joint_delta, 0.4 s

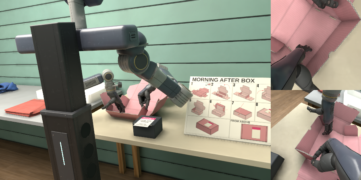R joints 31 51 -65 79 77 -96 -39, 424 -85 78, -33 -16 -93, 6 98 -19, 0, tips 15 41 124, 16 54 125, 6 43 72, -10 40 64, -21 39 57. L joints 41 44 -83 103 41 -99 31, 373 113 44, -47 19 -86, -80 31 51, 96, tips 15 36 106, 21 -127 109, 4 -137 104, -12 -131 105, -31 -125 84. Torso joints 568. Base. Camera -767 -640 532, 86 44 -25, 43 -90 -8

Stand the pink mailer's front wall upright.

R412555492396483494491500t503523489i505477489m500500495r500500495l501501497 L483503506468519489496500t499500500i500497498m500503505r500500499l500500500 B500500500
